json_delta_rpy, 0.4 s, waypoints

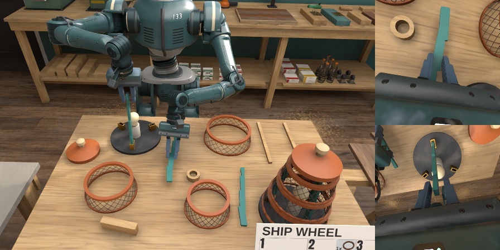R 473 -104 221, -14 0 -99, 3 -100 0, 26. L 590 58 50, 51 -8 -86, -5 -100 7, 19. Base. Camera 1286 109 766, -77 1 -63, -1 100 2

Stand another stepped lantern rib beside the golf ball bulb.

{"right": {"position": {"x": 3.5, "y": 7.2, "z": 45.0}, "rotation": {"roll": 0.0, "pitch": 0.1, "yaw": 0.0}, "grip": 0.33}, "left": {"position": {"x": 2.5, "y": 26.9, "z": 56.2}, "rotation": {"roll": -19.0, "pitch": 12.1, "yaw": 22.8}, "grip": 0.00}}
